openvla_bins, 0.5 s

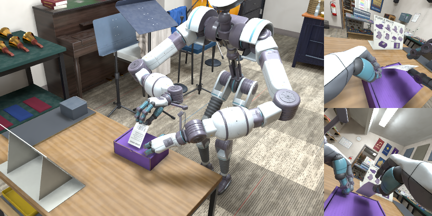R -91 67 1528, -57 81 -15, -43 -45 -78, 26, tips 21 34 154, 30 80 154, 6 80 154. L -62 186 1500, -52 29 80, 73 -33 59, 0, tips 22 -52 153, 30 -68 154, 6 -63 153. Base. Camera 1841, 2 -85 -52

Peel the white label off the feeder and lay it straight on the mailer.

128 131 129 128 128 128 56 128 128 127 128 128 128 128 128 128 128 128 128 128 128 128 1 128 128 128 128 128 128 128 128 128 128 128 128
